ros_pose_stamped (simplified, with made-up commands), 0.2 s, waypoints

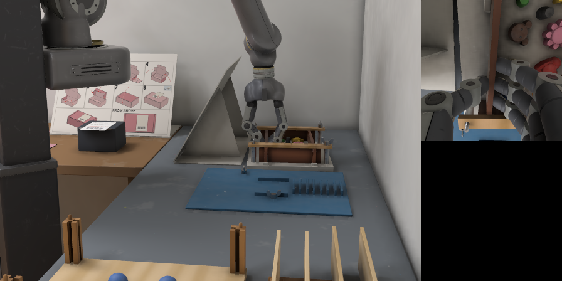R 594 -28 64, 4 -4 -100, 78 -62 5, 2, tips 0 -14 175, 30 12 178, 0 11 177, -30 11 178. Base. Camera -451 -1319 453, 54 81 -23, 83 -55 -1
pose: {position: {x: 0.5943, y: -0.0278, z: 0.0641}, orientation: {x: 0.901, y: 0.433, z: 0.010, w: 0.025}}
gripper: {position: 0.0024}
thumb: {thumb_x: 0.0000, thumb_y: -0.0142, thumb_z: 0.1753}
index: {index_x: 0.0303, index_y: 0.0117, index_z: 0.1776}
middle: {middle_x: 0.0000, middle_y: 0.0115, middle_z: 0.1775}
ring: {ring_x: -0.0303, ring_y: 0.0109, ring_z: 0.1779}
base: {forward: 0.0000, left: 0.0000, turn_left: 0.000}

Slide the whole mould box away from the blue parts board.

pose: {position: {x: 0.6014, y: -0.0261, z: 0.0645}, orientation: {x: 0.901, y: 0.433, z: 0.010, w: 0.025}}
gripper: {position: 0.0000}
thumb: {thumb_x: 0.0000, thumb_y: 0.0048, thumb_z: 0.1660}
index: {index_x: 0.0303, index_y: 0.0012, index_z: 0.1730}
middle: {middle_x: 0.0000, middle_y: 0.0018, middle_z: 0.1736}
ring: {ring_x: -0.0303, ring_y: 0.0002, ring_z: 0.1733}
base: {forward: -0.0001, left: 0.0000, turn_left: 0.000}
